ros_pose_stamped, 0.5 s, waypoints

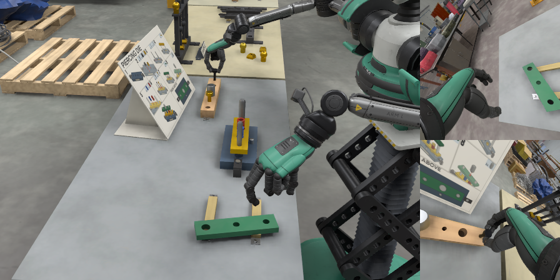R 456 -622 80, 0 1 -100, 85 -52 -1, 16, tips 16 31 124, 24 62 125, 7 61 126, -10 40 63, -21 40 57. L 497 397 216, 0 1 -100, -98 -19 0, 66, tips 15 -6 125, 24 -87 125, 6 -87 126, -10 -40 66, -22 -39 59. Base. Camera 732 1115 782, -13 -85 -51, -99 14 0
right_pose: {position: {x: 0.4559, y: -0.6221, z: 0.0804}, orientation: {x: -0.872, y: -0.489, z: -0.002, w: 0.005}}
right_gripper: {position: 0.0156}
right_thumb: {thumb_x: 0.0158, thumb_y: 0.0309, thumb_z: 0.1244}
right_index: {index_x: 0.0235, index_y: 0.0623, index_z: 0.1251}
right_middle: {middle_x: 0.0067, middle_y: 0.0607, middle_z: 0.1259}
right_ring: {ring_x: -0.0101, ring_y: 0.0398, ring_z: 0.0635}
right_little: {little_x: -0.0210, little_y: 0.0396, little_z: 0.0567}
left_pose: {position: {x: 0.4967, y: 0.3968, z: 0.2159}, orientation: {x: -0.771, y: 0.636, z: 0.001, w: 0.003}}
left_gripper: {position: 0.0659}
left_thumb: {thumb_x: 0.0153, thumb_y: -0.0063, thumb_z: 0.1245}
left_index: {index_x: 0.0240, index_y: -0.0871, index_z: 0.1255}
left_middle: {middle_x: 0.0065, middle_y: -0.0873, middle_z: 0.1257}
left_ring: {ring_x: -0.0100, ring_y: -0.0403, ring_z: 0.0659}
left_little: {little_x: -0.0216, little_y: -0.0394, little_z: 0.0595}
base: {forward: 0.0000, left: 0.0000, turn_left: 0.000}

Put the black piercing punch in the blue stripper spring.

right_pose: {position: {x: 0.4678, y: -0.5741, z: 0.1643}, orientation: {x: -0.837, y: -0.547, z: -0.002, w: 0.004}}
right_gripper: {position: 0.0004}
right_thumb: {thumb_x: 0.0167, thumb_y: 0.0485, thumb_z: 0.1183}
right_index: {index_x: 0.0225, index_y: 0.0537, index_z: 0.1221}
right_middle: {middle_x: 0.0057, middle_y: 0.0503, middle_z: 0.1215}
right_ring: {ring_x: -0.0099, ring_y: 0.0404, ring_z: 0.0583}
right_little: {little_x: -0.0209, little_y: 0.0400, little_z: 0.0534}
left_pose: {position: {x: 0.4966, y: 0.3974, z: 0.2159}, orientation: {x: -0.771, y: 0.636, z: 0.001, w: 0.002}}
left_gripper: {position: 0.0658}
left_thumb: {thumb_x: 0.0153, thumb_y: -0.0058, thumb_z: 0.1246}
left_index: {index_x: 0.0240, index_y: -0.0869, index_z: 0.1255}
left_middle: {middle_x: 0.0065, middle_y: -0.0879, middle_z: 0.1257}
left_ring: {ring_x: -0.0100, ring_y: -0.0403, ring_z: 0.0658}
left_little: {little_x: -0.0211, little_y: -0.0396, little_z: 0.0586}
base: {forward: -0.0001, left: -0.0002, turn_left: 0.000}
